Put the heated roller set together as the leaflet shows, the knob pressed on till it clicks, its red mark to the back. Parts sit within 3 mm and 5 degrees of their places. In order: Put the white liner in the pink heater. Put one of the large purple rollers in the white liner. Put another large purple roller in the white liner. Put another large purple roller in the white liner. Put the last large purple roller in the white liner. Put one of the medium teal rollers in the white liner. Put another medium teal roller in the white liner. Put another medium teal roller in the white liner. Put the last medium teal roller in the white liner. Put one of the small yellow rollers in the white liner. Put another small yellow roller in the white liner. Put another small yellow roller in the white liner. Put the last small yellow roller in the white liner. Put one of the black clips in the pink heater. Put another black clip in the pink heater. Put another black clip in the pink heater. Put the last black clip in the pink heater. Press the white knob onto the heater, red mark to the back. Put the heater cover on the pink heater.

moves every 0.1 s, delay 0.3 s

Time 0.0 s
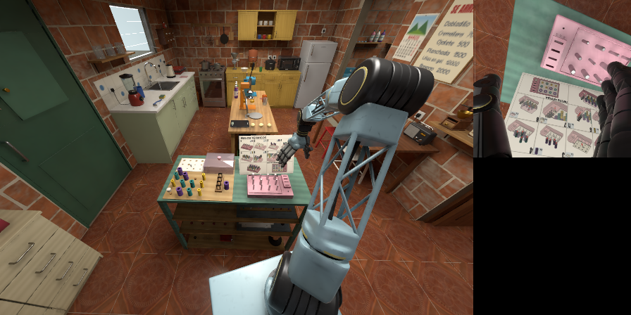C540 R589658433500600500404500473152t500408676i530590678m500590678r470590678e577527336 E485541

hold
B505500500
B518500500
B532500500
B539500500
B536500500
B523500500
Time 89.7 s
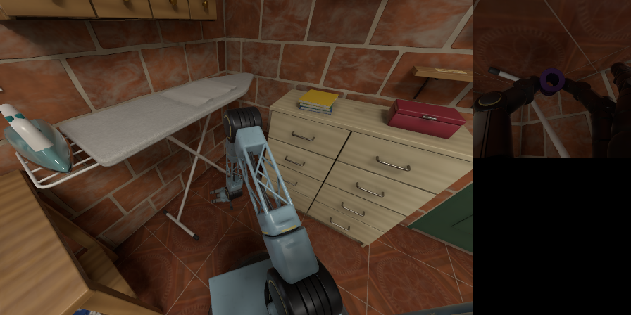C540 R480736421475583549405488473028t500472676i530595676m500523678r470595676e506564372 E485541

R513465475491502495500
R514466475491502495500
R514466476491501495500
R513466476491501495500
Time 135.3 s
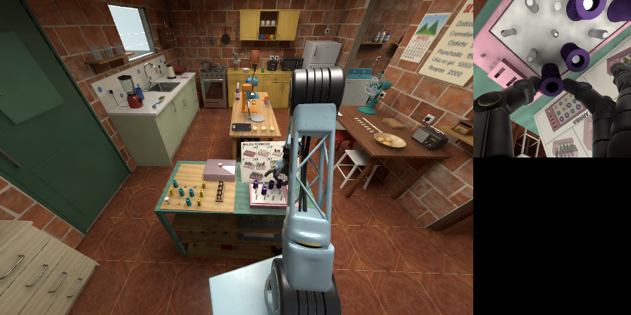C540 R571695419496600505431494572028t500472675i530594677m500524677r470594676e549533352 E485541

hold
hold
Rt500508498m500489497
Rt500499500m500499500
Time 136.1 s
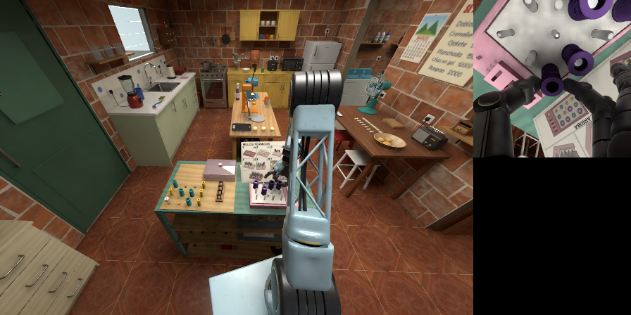C540 R572698419496600505431493572030t500472675i530594677m500525677r470594676e550534353 E485541

Rt500496500m500503500
Rt500496500m500504500
R500500500i500508496m500503500r500508496
Ri500517491m500502500r500515492
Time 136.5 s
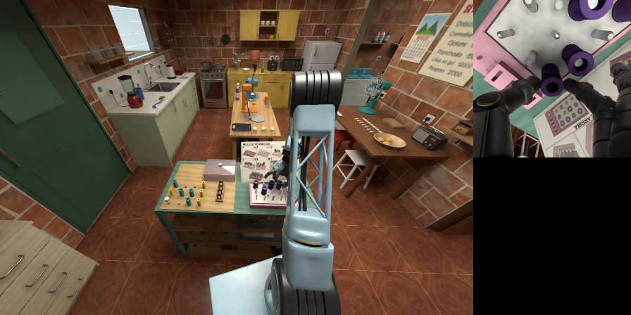C540 R571698419496600505431493572033t500471675i530595677m500527677r470594676e550534353 E485541

R500496500t500499500i500517490r500517490
R500487500i500515490m500501500r500515490
R496478500i500511491m500501501r500512492
R490472500i500510492m500501501r500509494
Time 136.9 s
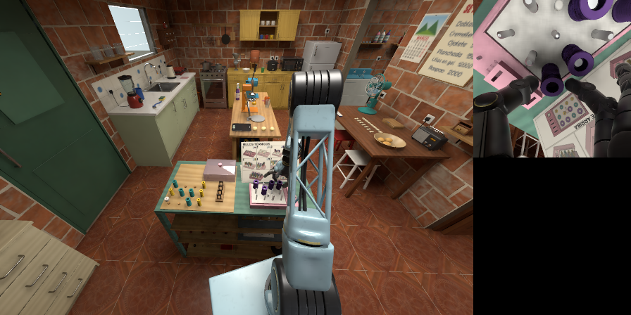C540 R571698419496600505431493572040t500467675i530604672m500530677r470602672e550534353 E485541

R479475501t500499500i500507494r500507495
R466484503r500504496e477492490
R456493503500500500500e473496495
R450500503i500502498r500502498
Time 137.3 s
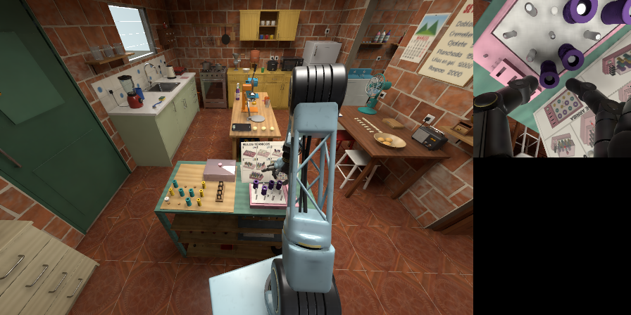C540 R569689419496600505431493572042t500466675i530620661m500532678r470620661e548530348 E485541

R449502503r500503497
R449503503r500503497
R448503504r500505496
R447503503500500501500
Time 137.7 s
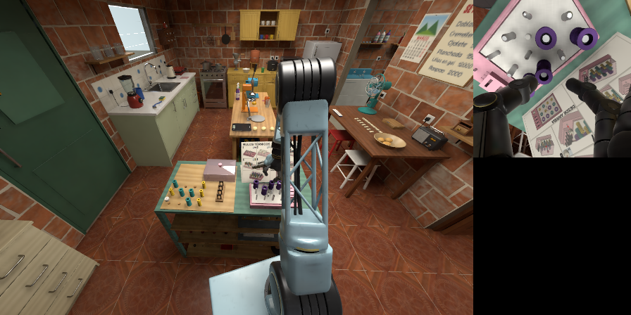C540 R552685420496600505431493573043t500466675i530622659m500532678r470620661e537527344 E485541

R448503503r500505496
R449502503
R448502503e471506498
R448503503e470507498
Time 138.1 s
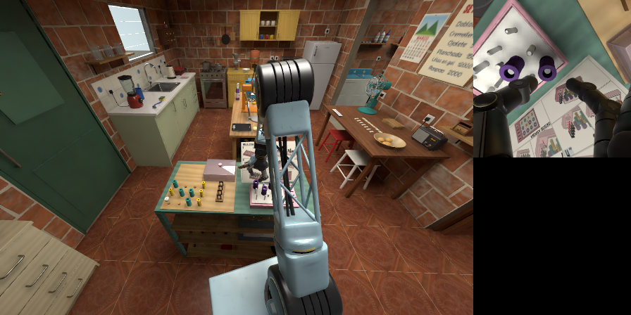C540 R529686422496600505431493573043t500466675i530622659m500532678r470622659e526528344 E485541

R448503504
R449502504
R449502504501500501500
R448503502
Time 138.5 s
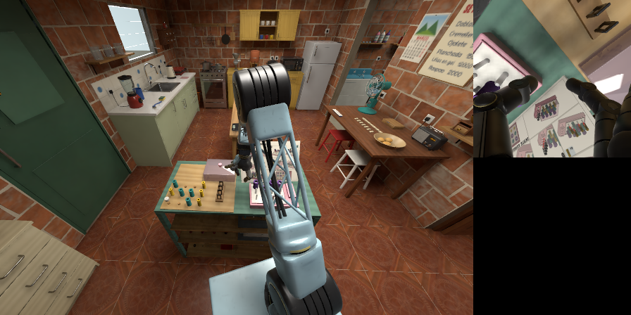C540 R506687423495600505432493573043t500466675i530622659m500532678r470625657e513531344 E485541

R448503503
R449503503
R449503503e471513497
R449502503
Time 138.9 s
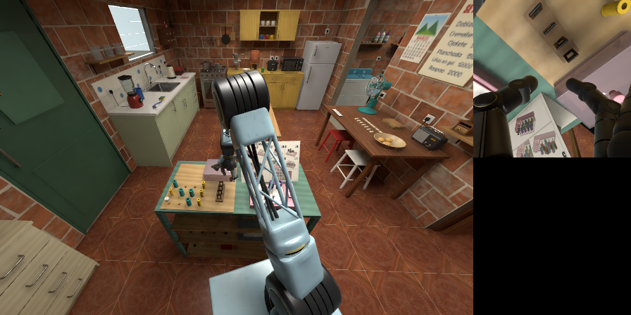C540 R483689424495600505432493573043t500466675i530622659m500532678r470625657e502535343 E485541

R448502503
R449503503
R449503504
R448503503
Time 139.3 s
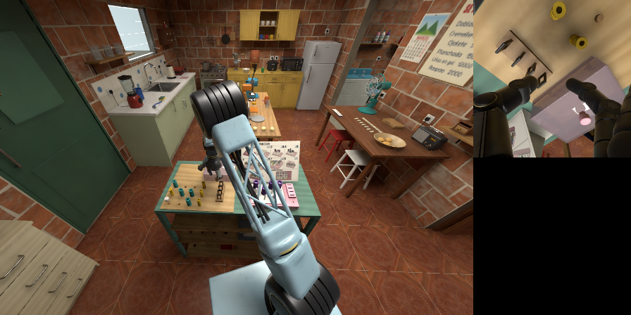C540 R461690426495600505432493573043t500466675i530622659m500532678r470625657e489540342 E485541

R448502503
R449502503501500501500
R449503503e474522497
R448503503e473524498
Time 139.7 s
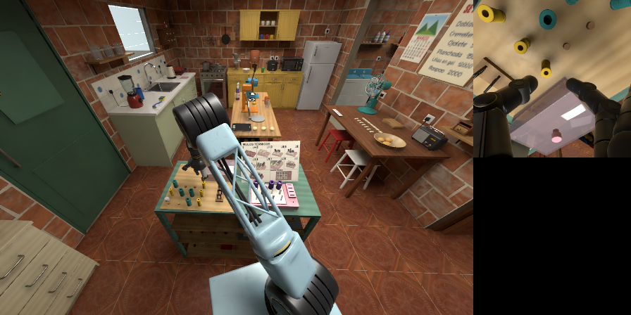C540 R438691427495600505432493573043t500466675i530622659m500532678r470625657e478548342 E485541

R449503503e476525499
R451502504
R456505503
R464510502
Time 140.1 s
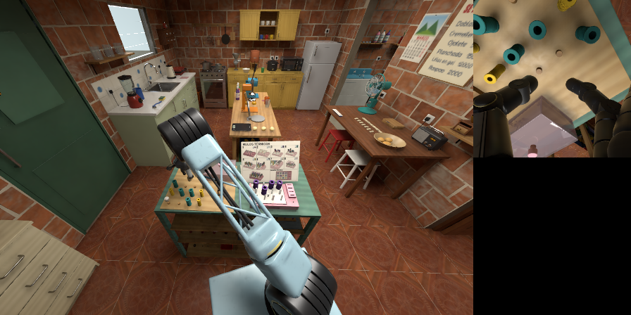C540 R415692428495600506432492573043t500466675i530622659m500532678r470625657e467558341 E485541

R477515501
R489516501
R497512501
R500505500
